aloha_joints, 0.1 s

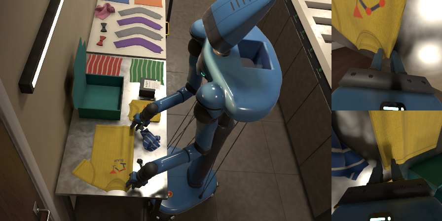R joints -36 -15 110 -15 -76 128, 387 -60 26, 42 -1 -91, 91 0 42, 26. L joints 28 -18 112 12 -72 60, 390 330 26, 42 0 -91, -91 0 -42, 26. Torso joints 733. Base. Camera 417 1044 1653, -11 -61 -79, -99 1 13
[0.487, -0.313, 1.963, 0.210, -1.265, 1.054, 0.28, -0.635, -0.255, 1.919, -0.266, -1.318, 2.228, 0.27, 0.733, 0.000, 0.000, 0.000]

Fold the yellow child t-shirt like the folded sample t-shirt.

[0.501, -0.329, 1.978, 0.215, -1.267, 1.040, 0.28, -0.677, -0.291, 1.965, -0.279, -1.339, 2.266, 0.27, 0.733, 0.000, 0.000, 0.000]
